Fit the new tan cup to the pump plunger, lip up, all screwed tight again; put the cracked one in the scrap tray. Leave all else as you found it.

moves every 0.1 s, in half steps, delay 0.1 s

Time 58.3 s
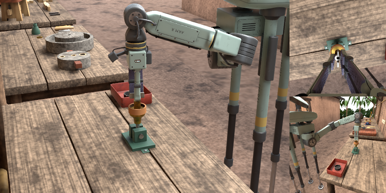C522 R492622560500600500486500599016e576592575

R500494500500500500510
R500494500500500500508
hold
hold
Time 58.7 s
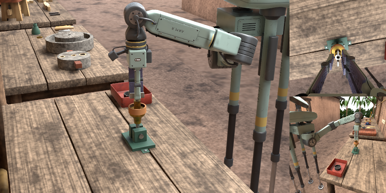C522 R492621560500600500486500599024e575591575

R500494500
R500480500
R500472500
R500476500
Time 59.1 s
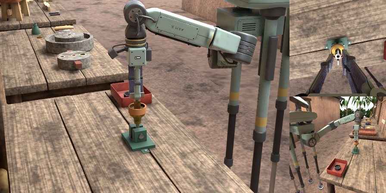C522 R492618560500600500486500599024e575590576

R500486500
hold
hold
R500500500500500500476
hold
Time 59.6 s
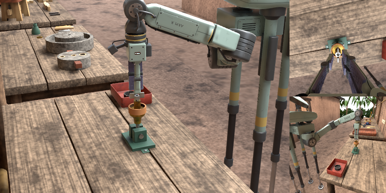C522 R492616560500600500486500599024e574589576

hold
hold
hold
hold
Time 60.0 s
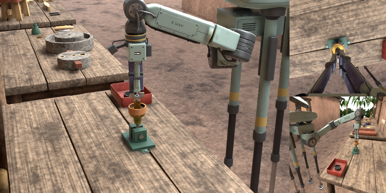C522 R492616560500600500486500599002e574589576

R501502496
R504502472
R505504451
R493514460
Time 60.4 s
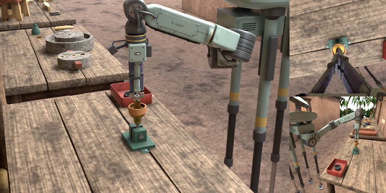C522 R492616558500600500486500599000e574589576

R473526486
R456520511
R452508526
R467500540
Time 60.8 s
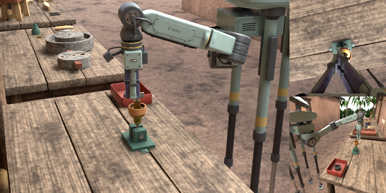C522 R488620553500600500486500599000e569591576

R491500548
R517500551
R543500543
R562500525
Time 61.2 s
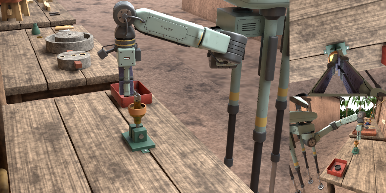C522 R485620562500600499486501599000e569590576

R571500509
R565498487
R552500469e548488507
R525502454e524476511
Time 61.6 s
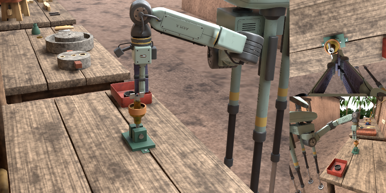C522 R498620565500600499486501599000e582591575

R501500450e495482506
R471500452
R448500463
R433502482
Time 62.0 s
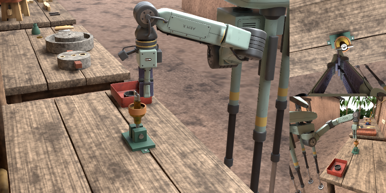C522 R499620555500600501486499599000e581588577

R428500502
R442500523
R458498538
R487500546
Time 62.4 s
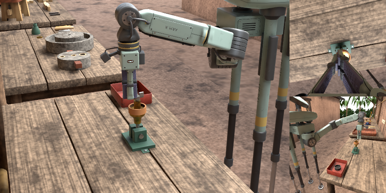C522 R486620555500600500486500599000e568587577

R510500553499500502500
R540500543
R560500531
R569500508
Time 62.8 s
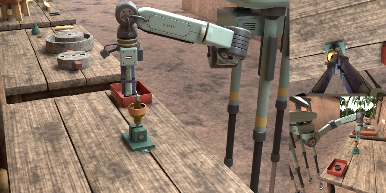C522 R487620564500600499486501599000e572586577

R567500491
R553500470
R530500458
R501502450
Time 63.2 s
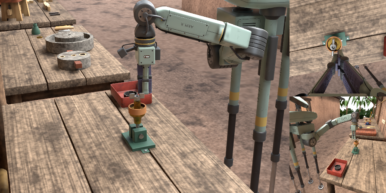C522 R500620563499600499486501599000e585587577

R477502452
R452502461
R434500477
R428500498
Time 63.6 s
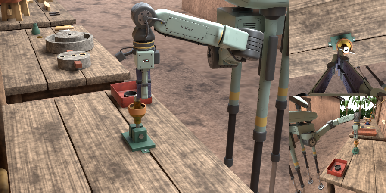C522 R497620554500600500486500599000e579588576

R435500518
R458500535
R479500547
R509500550
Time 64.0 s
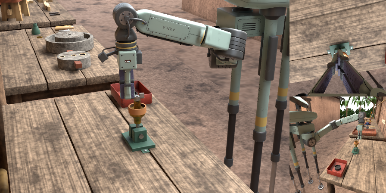C522 R484620556500600500486500599000e567587577

R536500548
R558498532
R567500514
R566500493
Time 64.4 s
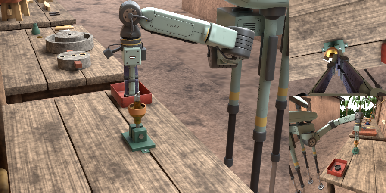C522 R490620565500600499486501599000e575587577

R555500474
R535500458
R509502452
R479502451
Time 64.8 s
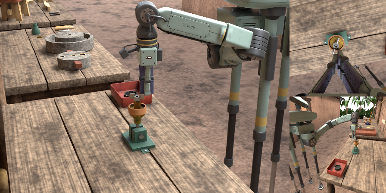C522 R501620561499600499486501599000e586588577

R455502457
R436500476
R429502493
R437500517
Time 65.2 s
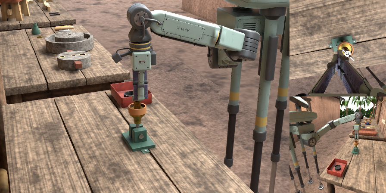C522 R494620553500600500486500599000e576588576

R450500532
R477498546
R501500551
R532500547
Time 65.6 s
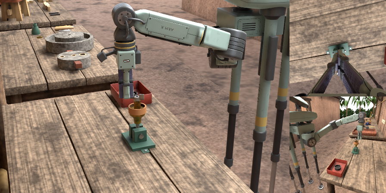C522 R484621558500600500486500599000e567588577

R553500536
R568500517
R567496501
R548484494
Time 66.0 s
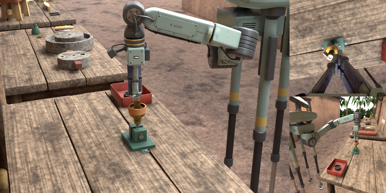C522 R492621566499600499486501599000e578587577

R516470495501500498540
R485476486501500498500
R470490477
R470502474
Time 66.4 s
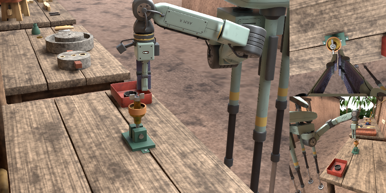C522 R497616564500600499486501599005e582585577

R477502480
R487500490
hold
R498500499
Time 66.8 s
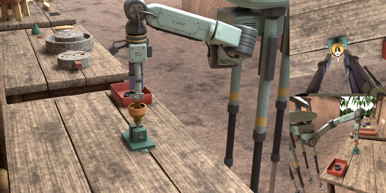C522 R492616560500600500486500599040e576586577

hold
R500504500
R500516500
R500530500
R500532500
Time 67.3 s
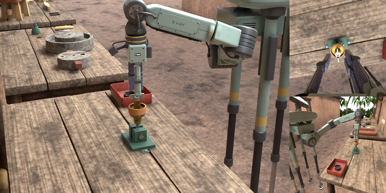C522 R492618560500600500486500599040e576586577

R500526500
R500512500
hold
hold
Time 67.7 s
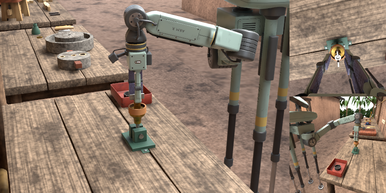C522 R492623560500600500486500599040e577589576

R500500500500500500460
hold
hold
hold
hold
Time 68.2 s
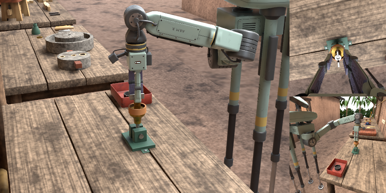C522 R492623560500600500486500599028e577589576

hold
hold
hold
hold
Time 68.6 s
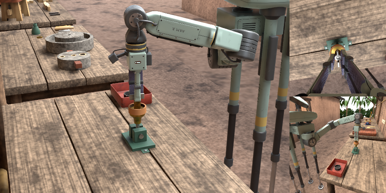C522 R492623560500600500486500599016e577589576

hold
R500500500500512500500
R500500500500536500500
R500500500500562500500
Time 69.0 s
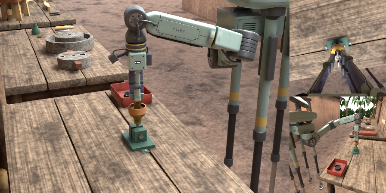C522 R492623560500600500488500599015e577589576

R500500500500584500500
R500500500500596500500e499496502
R500500500500600500500
R500500500500604500500
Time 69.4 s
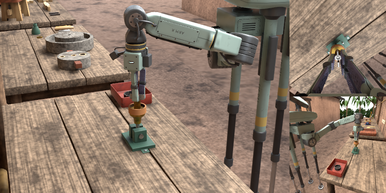C522 R492623560500600500541500591015e576591575

R500500500500602500500e497506498
R500500500500602500500e505492504
R500500500499604502500
R500500500499594502500
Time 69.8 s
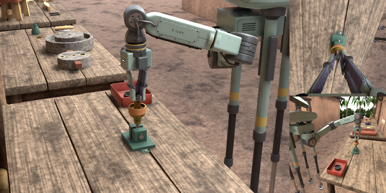C522 R492623560500600500591500541015e576591575

R500500500500580500500e497508498
R500500500500554500500e499494502
R500500500500528500500
hold
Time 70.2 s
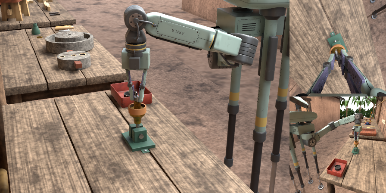C522 R492623560500600500599500488016e576591575

hold
R500500500500502500524
hold
hold
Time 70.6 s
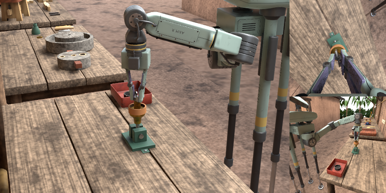C522 R492623560500600500599500485016e576591575

hold
hold
hold
R500496500
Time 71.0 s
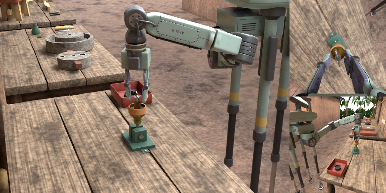C522 R492623560500600500599500484040e576591575

R500480500
R500458500500500500530
R500440500
R500432500
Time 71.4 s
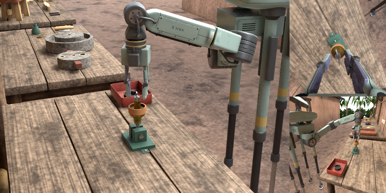C522 R492619560500600500599500484040e575589576

R500440500
R499452502
R500474500
hold
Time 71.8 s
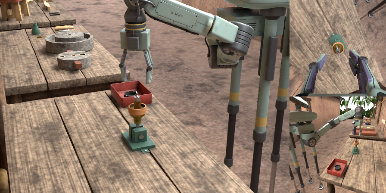C522 R492607560500600500599500484070e572583579

hold
hold
hold
hold
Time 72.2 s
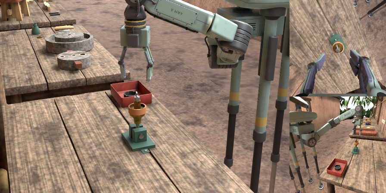C522 R492605560500600500599500484070e572582579

hold
hold
hold
hold
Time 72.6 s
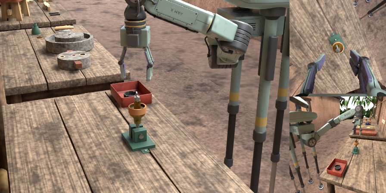C522 R492605560500600500599500484070e572583579

done
